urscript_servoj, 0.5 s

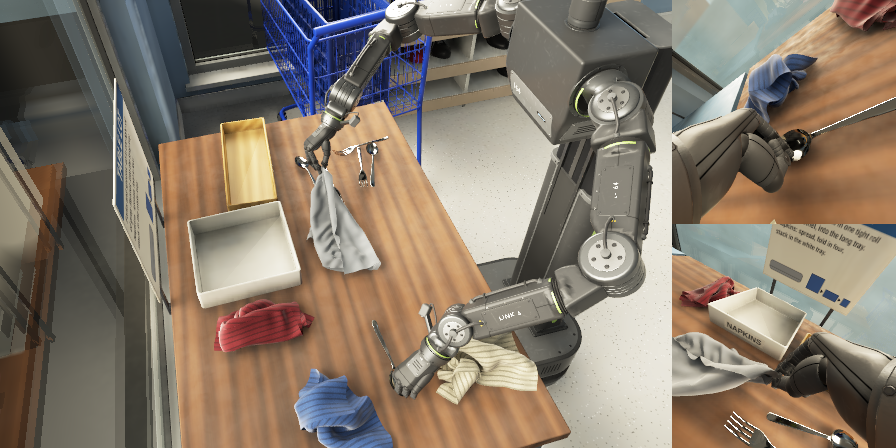R joints 67 48 -88 91 55 -36 58, 591 -162 927, -1 34 -94, 100 9 2, 0, tips 14 34 105, 18 44 106, 3 38 106, -11 38 102, -23 40 92. L joints 52 61 -86 75 40 -31 68, 552 425 814, 2 -7 -100, -94 -35 1, 0, tips 18 -37 68, 14 -41 105, 5 -36 62, -9 -34 55, -19 -33 50. Torso joints 796. Base. Camera 789 919 1906, -14 -66 -74, -97 24 -3
servoj([1.1689, 0.8399, -1.5353, 1.5927, 0.9665, -0.6221, 1.0106]) # right
rq_move(255) # right
set_thumb([0.014, 0.034, 0.105]) # right
set_index([0.018, 0.044, 0.106]) # right
set_middle([0.003, 0.038, 0.106]) # right
set_ring([-0.011, 0.038, 0.102]) # right
set_little([-0.023, 0.040, 0.092]) # right
servoj([0.9123, 1.0561, -1.4959, 1.3155, 0.6999, -0.5408, 1.1839]) # left
rq_move(255) # left
set_thumb([0.018, -0.037, 0.068]) # left
set_index([0.014, -0.041, 0.105]) # left
set_middle([0.005, -0.036, 0.062]) # left
set_ring([-0.009, -0.034, 0.055]) # left
set_little([-0.019, -0.033, 0.050]) # left
set_torso([0.796])
set_base([0.000, 0.000, 0.0000])

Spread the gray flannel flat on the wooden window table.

servoj([1.1700, 0.8379, -1.5354, 1.5910, 0.9680, -0.6233, 1.0097]) # right
set_thumb([0.018, 0.070, 0.083]) # right
set_index([0.015, 0.022, 0.095]) # right
set_middle([0.005, 0.028, 0.099]) # right
set_ring([-0.011, 0.039, 0.102]) # right
servoj([0.9166, 1.0525, -1.5044, 1.2739, 0.7369, -0.5148, 1.1435]) # left
set_thumb([0.018, -0.038, 0.068]) # left
set_index([0.012, -0.048, 0.107]) # left
set_little([-0.018, -0.033, 0.050]) # left
set_base([0.000, 0.000, -0.0002])
